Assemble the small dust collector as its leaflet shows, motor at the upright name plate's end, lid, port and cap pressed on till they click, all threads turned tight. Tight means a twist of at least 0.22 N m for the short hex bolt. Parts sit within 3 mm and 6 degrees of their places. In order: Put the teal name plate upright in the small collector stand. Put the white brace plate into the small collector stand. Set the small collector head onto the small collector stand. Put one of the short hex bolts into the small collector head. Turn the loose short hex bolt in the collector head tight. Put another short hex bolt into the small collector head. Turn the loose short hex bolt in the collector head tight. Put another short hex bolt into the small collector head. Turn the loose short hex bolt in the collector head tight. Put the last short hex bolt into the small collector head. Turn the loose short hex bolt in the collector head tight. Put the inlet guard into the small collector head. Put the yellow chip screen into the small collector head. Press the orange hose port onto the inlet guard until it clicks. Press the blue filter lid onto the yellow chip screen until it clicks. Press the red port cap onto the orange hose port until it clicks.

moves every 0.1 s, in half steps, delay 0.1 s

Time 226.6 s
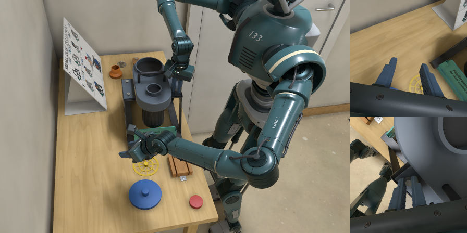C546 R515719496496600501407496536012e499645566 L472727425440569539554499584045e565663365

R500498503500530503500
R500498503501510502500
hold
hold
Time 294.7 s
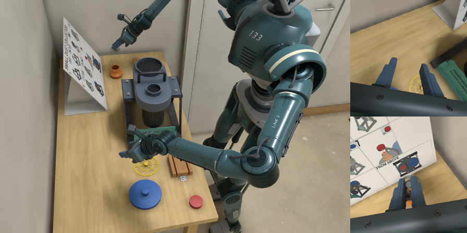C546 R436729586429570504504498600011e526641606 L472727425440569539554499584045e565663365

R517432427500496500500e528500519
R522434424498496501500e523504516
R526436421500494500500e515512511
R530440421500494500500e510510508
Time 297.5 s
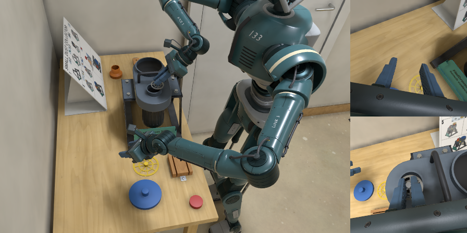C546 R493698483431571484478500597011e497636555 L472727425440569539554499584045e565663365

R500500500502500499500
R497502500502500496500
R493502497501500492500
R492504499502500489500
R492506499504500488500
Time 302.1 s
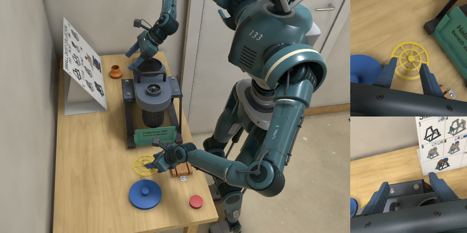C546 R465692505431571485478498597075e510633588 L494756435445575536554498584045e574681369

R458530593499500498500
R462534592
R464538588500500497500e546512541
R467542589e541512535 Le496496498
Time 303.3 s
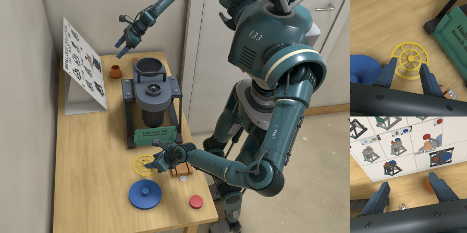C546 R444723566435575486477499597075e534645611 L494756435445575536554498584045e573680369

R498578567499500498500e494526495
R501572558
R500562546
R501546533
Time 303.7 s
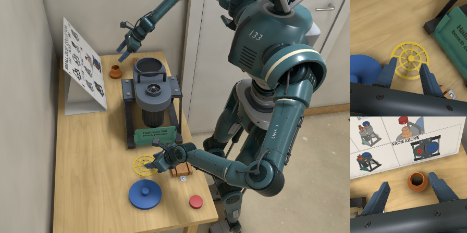C546 R443740580436575486477499597075e532650610 L494756435445575536554498584045e573680369

R501528519
R501512509
hold
hold
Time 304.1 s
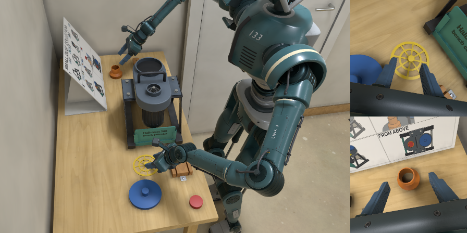C546 R443747585436575486477499597075e531653609 L494756435445575536554498584045e573680369

hold
L498504504
L495510506
L491516511
L487522516
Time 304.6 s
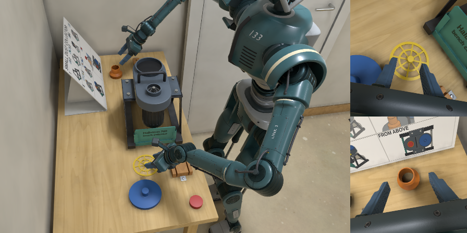C546 R443747585436575486477499597075e531653609 L494757436445575536554498584045e573681370

L484526519
L481528518498500501500
L483530517
L488528514
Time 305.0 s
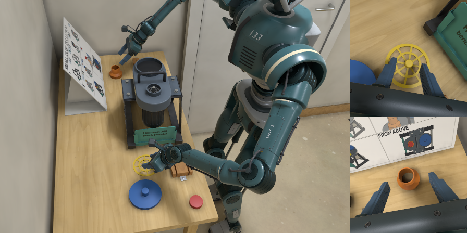C546 R443747585436575486477499597075e531653609 L490763440445575536554499584045e569686374

L493522507
L495516503
L496510501
L497506502
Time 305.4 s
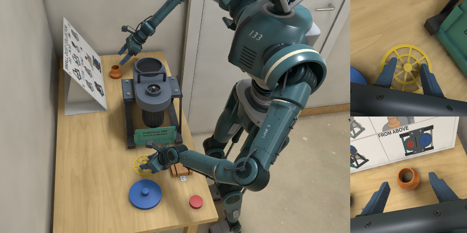C546 R443747585436575486477499597075e531653609 L488768442445575536554499584045e567689378

hold
hold
L502500499500500500460
L502500499500500500460
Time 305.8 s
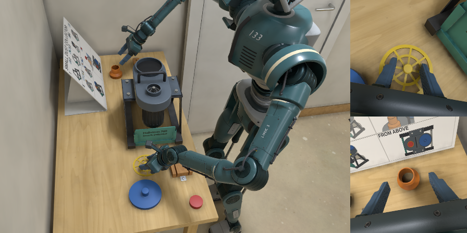C546 R443747585436575486477499597075e531653609 L488768442445575536554499584045e567689378

L500500500500500500460
hold
hold
hold
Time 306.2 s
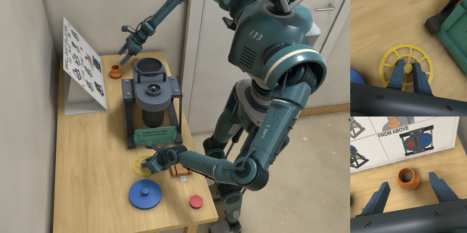C546 R443747585436575486477499597075e531653609 L488768442445575536554499584017e567689378

hold
hold
L500496500
L500488500
L500474500
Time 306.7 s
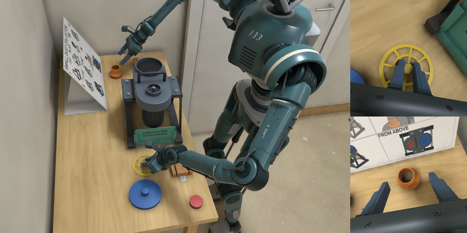C546 R443747585436575486477499597075e531653609 L488768442445575536554499584016e567689378

L501460502e496476483
L503442500
L504424502
L505410507
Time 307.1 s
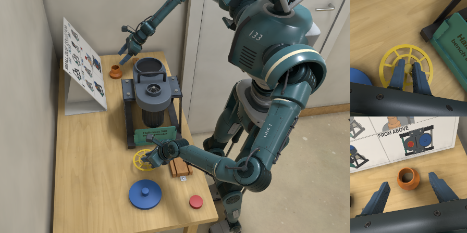C546 R443747585436575486477499597075e531653609 L488757442445575536554499584016e567685375

L504402509
L506400513e494454477
L504398517
L502398520
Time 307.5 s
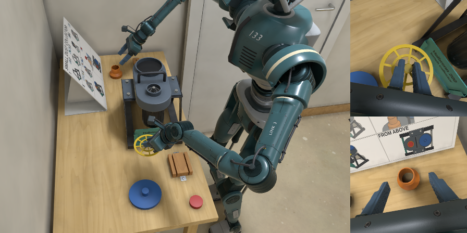C546 R443747585436575486477499597075e531653609 L490738444445575536554500584016e568676369

L498398526
L495402531
L494406536e462464509
L491408543e454462515
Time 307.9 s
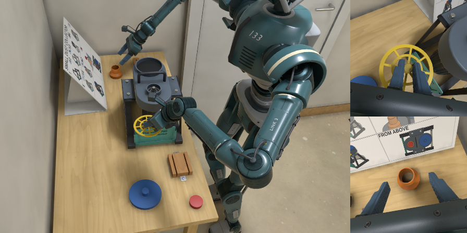C546 R443747585436575486477499597075e531653609 L489714450445575536554500584016e564669368

L487414548
L486416556
L482420561
L479428568
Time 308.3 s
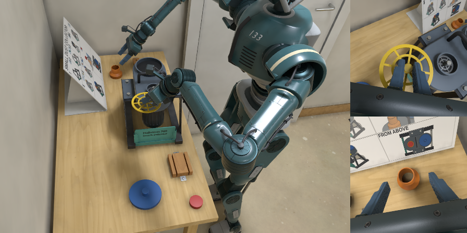C546 R443747585436575486477499597075e531653609 L487695461445576535554500584016e553661373

L478438574
L479448578e439470562
L479456585e440468571
L479468588
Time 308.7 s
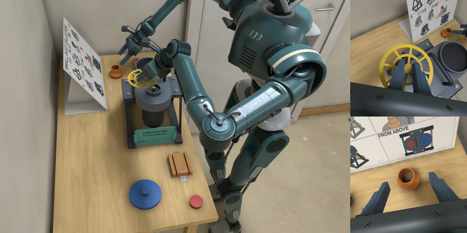C546 R443747585436575486477499597075e531653609 L482682477445576535554500584016e538655386

L479480593
L483494595
L490508595
L499524589
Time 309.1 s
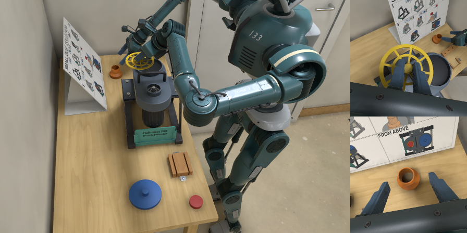C546 R443747585436575486477499597075e531653609 L478679498445576535554500584016e527651404

L507540583
L518554571
L528562558
L534562542
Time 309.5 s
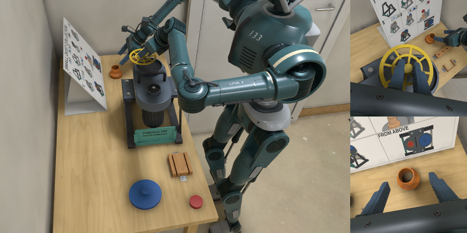C546 R443747585436575486478499597075e531653609 L481688515445576535554500584016e523655420

L534556528
L526540516
L517524507
L508510501
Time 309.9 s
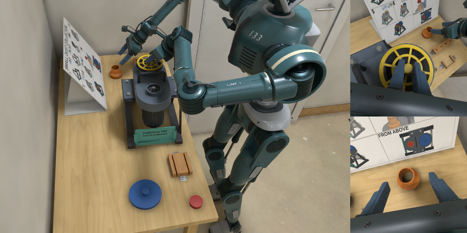C546 R443747585436575486477499597075e531653609 L487699520445575535554500584016e524662425

L503504500
hold
hold
hold
L498502501499500496500
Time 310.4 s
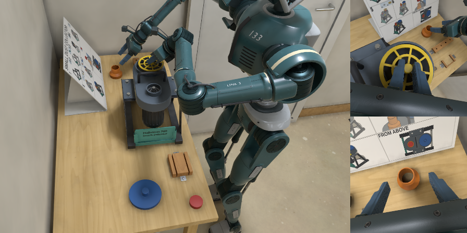C546 R443747585436575486477499597075e531653609 L488700521445575535554500584016e524662426

L495504503498500494500
L493506505495500493500
L495506506495500493500
L495506506495500493500
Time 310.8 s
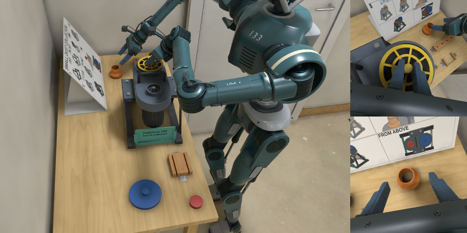C546 R443747585436575486477499597075e531653609 L487701521448579533554500584016e524662427

L496506505495500493500
L496504505497500495500
L497506502498502497500
L497508500
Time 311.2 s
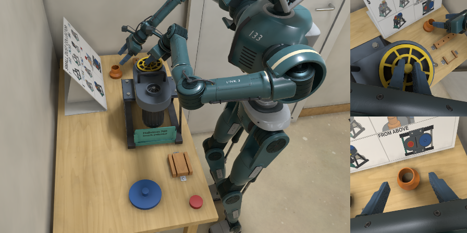C546 R443747585436575486477499597075e531653609 L486702523452582531554500584016e524661430

L498510501
L497510502
L497512502
L498512501
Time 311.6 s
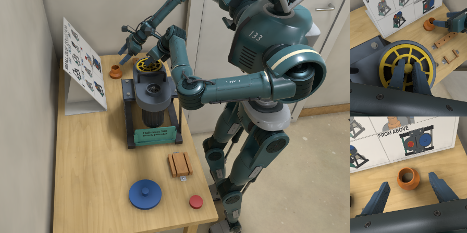C546 R443747585436575486477499597075e531653609 L486704523452582531554500584016e524662431

L500510500502498503500
L502510499505498507500
L500510497507500510500
L502508499508502511500
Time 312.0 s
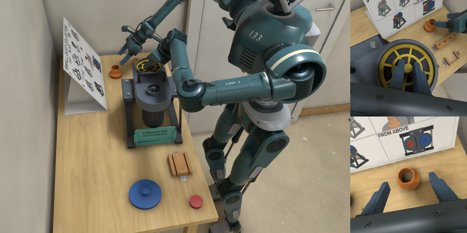C546 R443747585436575486477499597075e531653609 L486706523449580533554500584016e524664430

L502508499506500508500
L502508499
hold
L500506500499500498500
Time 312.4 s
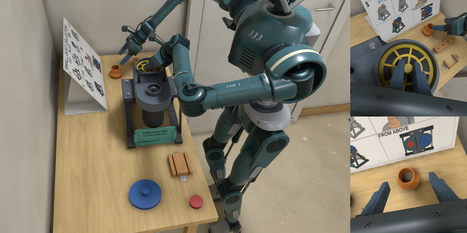C546 R443747585436575486477499597075e531653609 L486707523445575536554499584016e525666428

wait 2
L500504500499500498520
L500502500e499492498
hold
L497498500500500500500
L500498500
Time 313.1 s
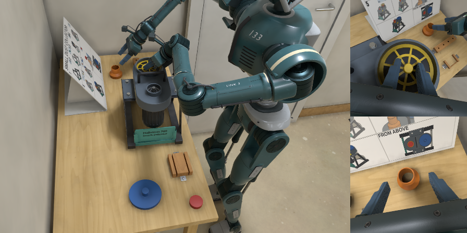C546 R443747585436575486477499597075e531653609 L486708523445576536554500584029e525665428

hold
hold
hold
L502496499
L503490498
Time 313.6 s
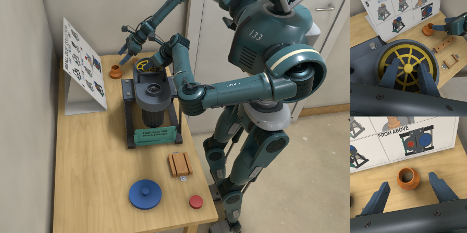C546 R443747585436575486477499597075e531653609 L486707523445576536554499584036e525665428

R498500501 L507480495
L510470493
L511458485
R500500500 L509452472500500500519
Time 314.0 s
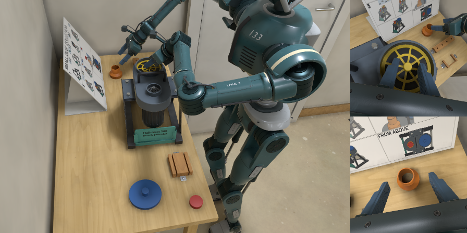C546 R443747585436575486477499597075e531653608 L487703522445576536554499584036e524663427

L510456454
L509462435
L507472419500498500500
L506484408
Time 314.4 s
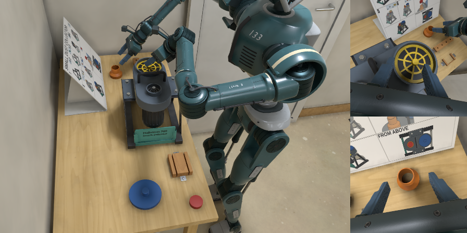C546 R443747585436575486477499597075e531653608 L489694512445576536554499584055e525659417

L506496403500496500500e530492411
L507506402500494500500
L507512402500494500500
L507518402500494500500
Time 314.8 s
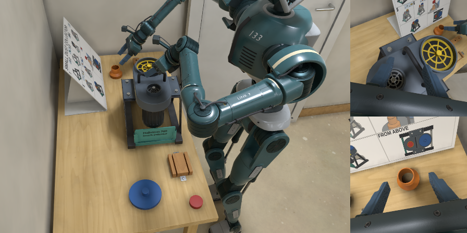C546 R443747585436575486477499597075e531653608 L491692491444575534551499586055e531658397

L506522403499494498500
L507528405499494498500
L506532408500494500500e568502433
L506536408500494500500e573500437
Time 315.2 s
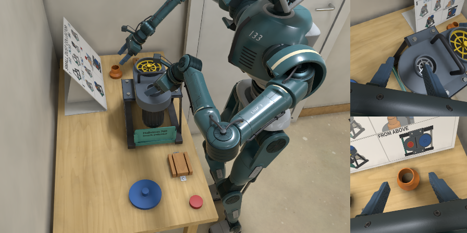C546 R443747585436575486477499597075e531653609 L492696472443576532548499588055e545660380

L506542408500494500500e578504441
R500500500 L508548409500494500500e578506451
L507552412500494500500e575504457
L507554415500494500500
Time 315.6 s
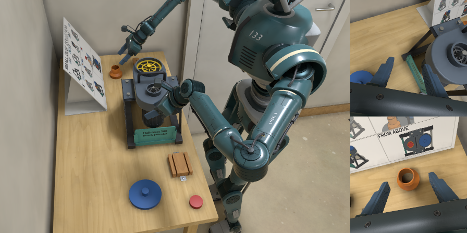C546 R443747585436575486477499597075e531653608 L493706450441575529544499590055e561661367

L505560416500494500500
L506562421500494500500
L505566423500494500500
L505570426500494500500
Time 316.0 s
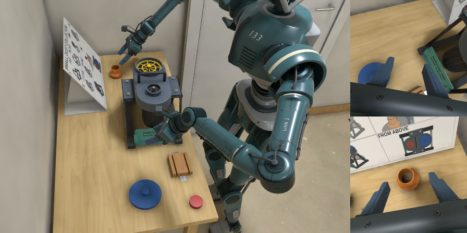C546 R443747585436575486477499597075e531653608 L494718432440575527540498592055e576662361

L506572432499494498500
L506574435497494500500e520508498
L504578439500494500500e514512500
L505580441500494500500e509518503
